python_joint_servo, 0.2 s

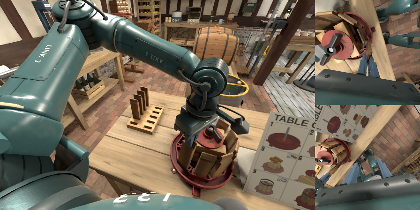R joints 134 63 -95 123 -53 108 -88, 297 -249 369, -1 -1 -100, -46 -89 1, 52. L joints 116 26 -106 120 -71 75 152, 336 54 212, 0 -1 -100, -90 44 0, 7. Torso joints 394. Base. Head 29 40. Camera 104 41 531, 67 37 -64, 48 -88 0
right.servo_j([2.346, 1.103, -1.661, 2.153, -0.929, 1.881, -1.530])
right.gripper.move(0.052)
left.servo_j([2.027, 0.449, -1.851, 2.094, -1.238, 1.308, 2.659])
left.gripper.move(0.007)
torso.move(0.394)
base.move(0.000, 0.000, 0.000)
head.move(0.498, 0.701)

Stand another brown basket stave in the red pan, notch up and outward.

left.servo_j([2.004, 0.421, -1.861, 2.048, -1.254, 1.302, 2.641])
left.gripper.move(0.000)
